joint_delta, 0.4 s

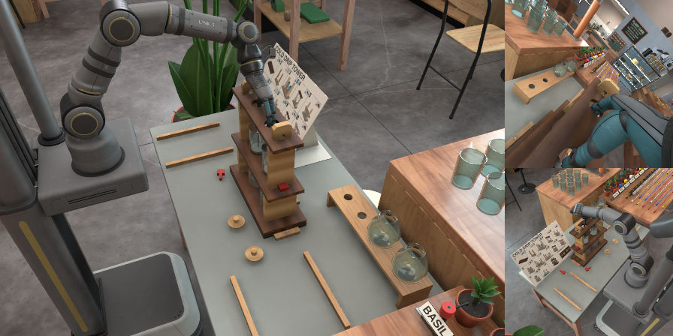R joints -2 27 -4 85 -38 71 102, 526 -115 327, 3 0 -100, 0 -100 0, 81, tips 13 -7 104, 17 87 105, 4 85 105. Torso joints 577. Base. Camera 173 -1024 1011, 24 70 -67, 94 -34 -3

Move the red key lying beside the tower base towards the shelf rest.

R499483501491504522485492t500506500i501494500m500495500 B500500500
